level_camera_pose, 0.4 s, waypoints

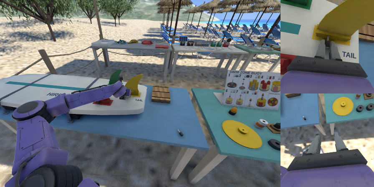R 458 293 52, 6 77 64, 100 0 -9, 45. L -99 447 594, 11 70 71, 99 0 -15, 18. Base. Head 30 36. Camera 588, 0 59 81, 100 0 0
R614573263506577564600500491045 L475612398511570571599500485018 B500500500 E500500

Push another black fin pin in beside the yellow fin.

L476612401511570571599500485000
